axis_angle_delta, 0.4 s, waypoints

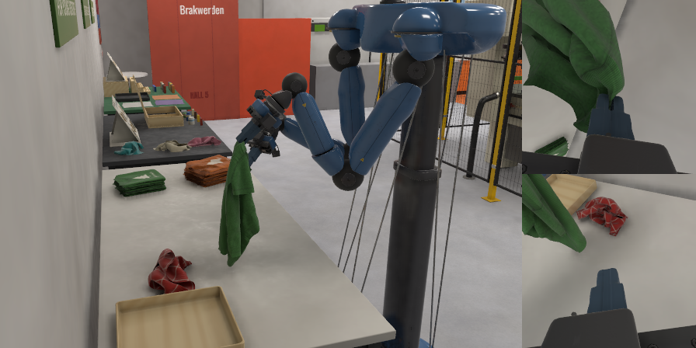R 444 -225 282, 68 50 -53, 60 -80 0, 0. L 541 53 441, 70 -12 -71, 72 18 67, 3. Base. Camera 908 1433 800, -28 -91 -31, -96 30 0

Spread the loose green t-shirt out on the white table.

right position: 0.0 0.0 0.0; gripper: 0.0
left position: 0.0 0.0 0.1; rotation: -0.27 -0.83 0.48 0.1; gripper: 0.1
base: 0.0 0.0 0.0
